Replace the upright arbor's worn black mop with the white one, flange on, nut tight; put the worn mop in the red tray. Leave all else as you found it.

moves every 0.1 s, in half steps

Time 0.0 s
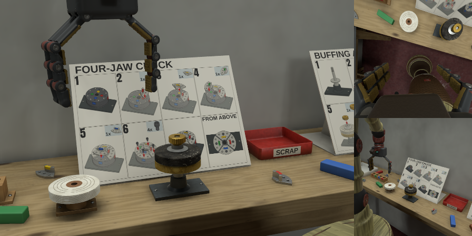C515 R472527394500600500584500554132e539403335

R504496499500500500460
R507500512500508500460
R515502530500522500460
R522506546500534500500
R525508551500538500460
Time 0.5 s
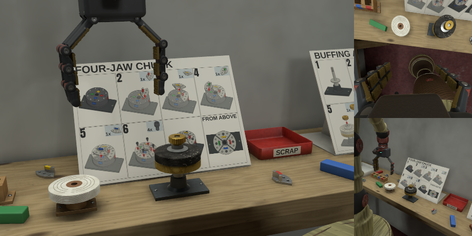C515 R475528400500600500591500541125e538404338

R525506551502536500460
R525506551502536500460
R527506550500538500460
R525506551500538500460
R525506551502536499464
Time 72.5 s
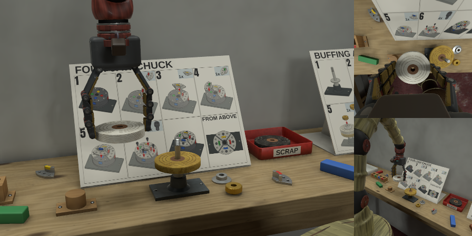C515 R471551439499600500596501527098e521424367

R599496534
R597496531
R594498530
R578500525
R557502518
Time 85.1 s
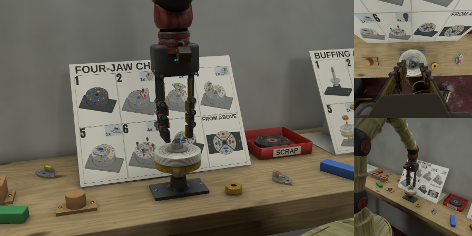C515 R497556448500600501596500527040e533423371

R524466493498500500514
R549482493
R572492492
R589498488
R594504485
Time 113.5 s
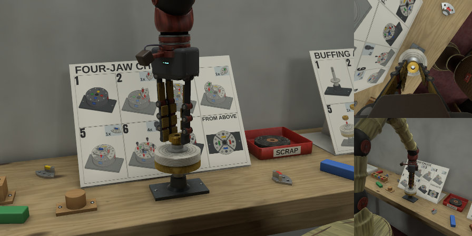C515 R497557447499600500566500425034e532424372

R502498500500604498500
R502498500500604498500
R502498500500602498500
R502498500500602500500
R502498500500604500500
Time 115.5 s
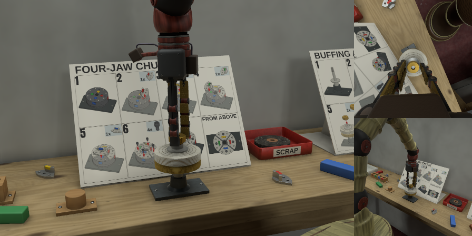C515 R497558447500600500492500400043e532424372

R502496499500390502500
R502496499500390500500
R500496498500390500500
R500498498500390500500
R502498499500390500500
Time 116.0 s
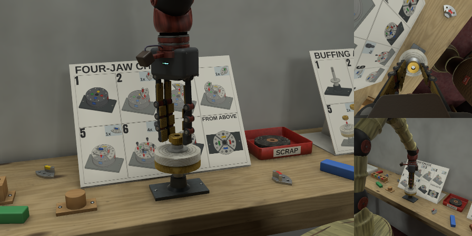C515 R497558447500600500582500443043e532424372

R502496499500390500500
R502496499500390502500
R502496499498390501500
R502498499500390500500
R502498500500390500500
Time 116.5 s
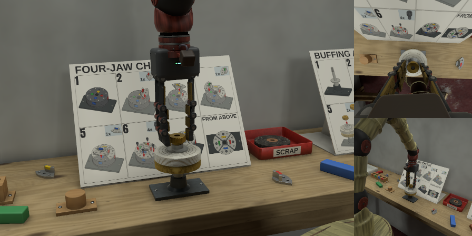C515 R497558447500600500590500543043e532424372

R500498498500390500500
R500496498500390500500
R502496499500390500500
R502496499500390500500
R502498499500390502500
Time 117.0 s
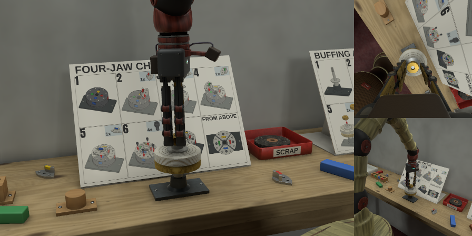C515 R497557447500600500518500598043e532424372

R502498499500390502500
R502496499500390500500
R500496498500390500500
R500496498500390500500
R502498499500390502500
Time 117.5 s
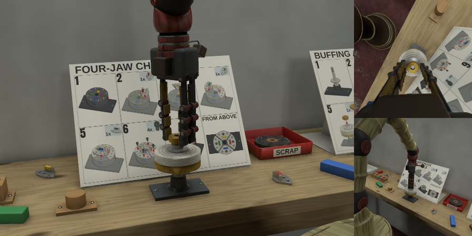C515 R497557447500600500418500557043e532424372

R502498499500390502500
R502498499500390500500
R500496498500398500481
R500496498500434500500
R502496499500472500500
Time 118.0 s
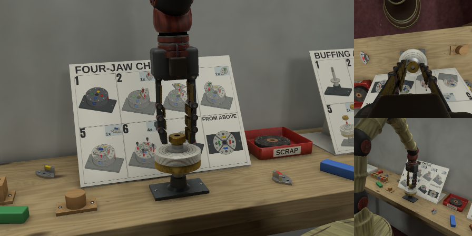C515 R497558447501600500402501479041e532424372

R502496499500492502500
hold
hold
hold
hold
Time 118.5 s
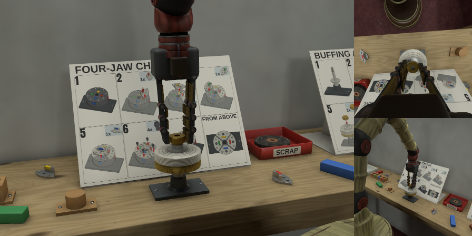C515 R497558447500600500403500477034e532424372

R502496499500544500500
R502496499500588500500
R502496499500604498500
R502496499500604498500
R500496498500606498500
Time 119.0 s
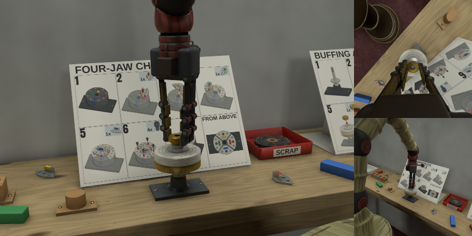C515 R497558447500600500417500555034e532424372

R500496498500606498500
R500496498500604498500
R500496498500604500500
R500496498500604500500
R500496498500606500500
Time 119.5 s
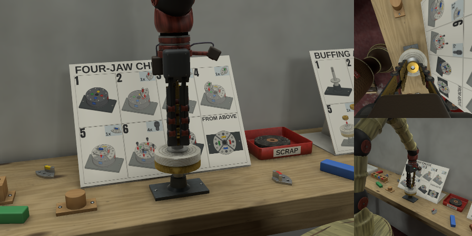C515 R497558447500600500491500600033e532424372

R500496498500606500500
R500496500500604500500
R500496500500604500500
R500496500500606500500
R500496500500606498500
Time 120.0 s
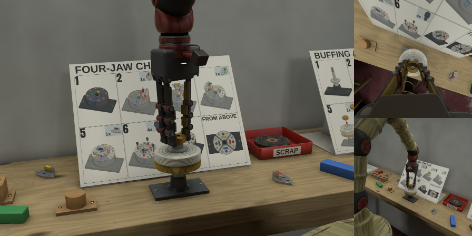C515 R497558447500600500585500553033e532424372

R500496500500604498500
R500496500500604498500
R500496500502604499500
R500496500502606499500
R500496500500606498500
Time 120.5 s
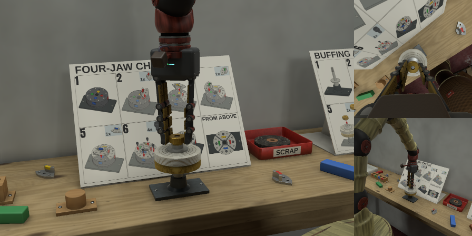C515 R497558447500600500594500467033e532424372

R500496500500604498500
R500496500500604498500
R500496500500604498500
R500496500500602498500
R502496500500584498500
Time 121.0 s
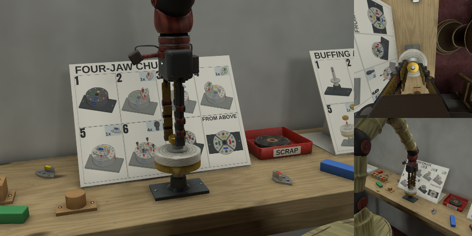C515 R497558447500600500517500402033e532424372

R502496500500564500500
R502496500500554500500
R502496500500552500500
R502496500500554500500
R502496500500556500500
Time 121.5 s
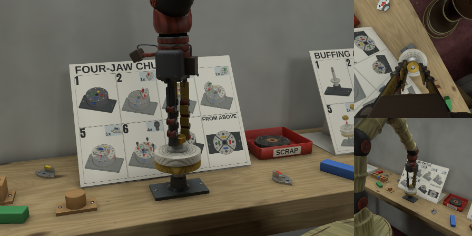C515 R497558447500600500468500405034e532424372

R504496499500556500500
R504496499500552500500
R502496499500534500500
hold
hold
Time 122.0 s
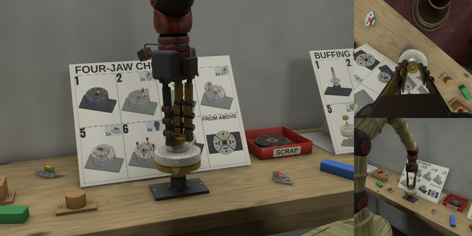C515 R497558447501600500442500419034e532424372

R502494500500518500500
R502494500500536500500
R502494500500542502500
R502494499502538500500
R502494499502524499500
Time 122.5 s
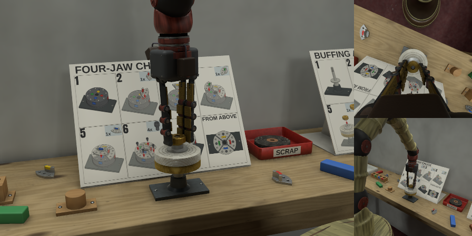C515 R497558447500600501422500438034e532424372

R502496499500510500500
hold
hold
R502496499500504500516
hold
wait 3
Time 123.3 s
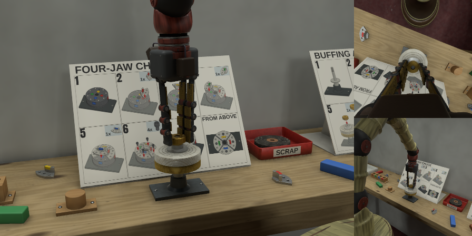C515 R497558447500600500421500439034e532424372

hold
hold
hold
R500482498
R502456499
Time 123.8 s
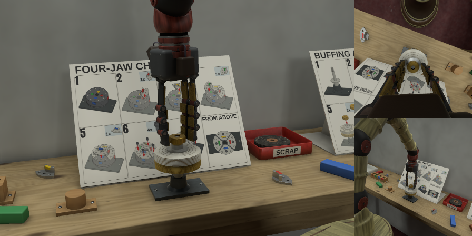C515 R497558447500600500420500440050e532424372

R506430493500492500540
R510416486500476500540
R519418472500466500540
R531430454498462500540
R541442440498462500540
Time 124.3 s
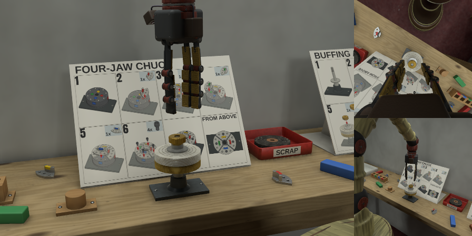C515 R501538441500600501435501424050e539415359

R544450434498462500540
R545456432498462500540
R542460436498464500540
R535468449498472500540
R524480467498482500540
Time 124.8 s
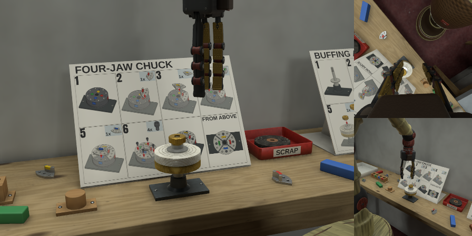C515 R511527426500600501461501408058e548408340

R512490482498490500540
R506494493498496500540
R505496497498498500540
R505496497498500500540
R503496497500500500536
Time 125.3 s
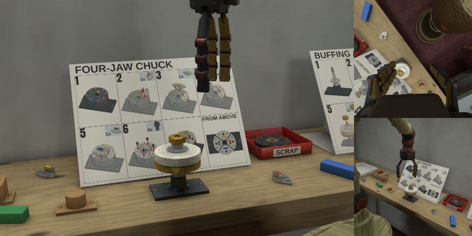C515 R514525422500600500468500405105e549407338

hold
hold
hold
hold
hold
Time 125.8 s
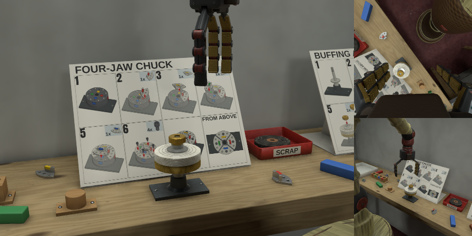C515 R514525422500600500468500405132e549407337

hold
hold
hold
hold
hold
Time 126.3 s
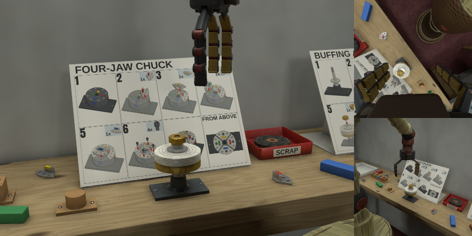C515 R514525422500600500468500405132e549407337

hold
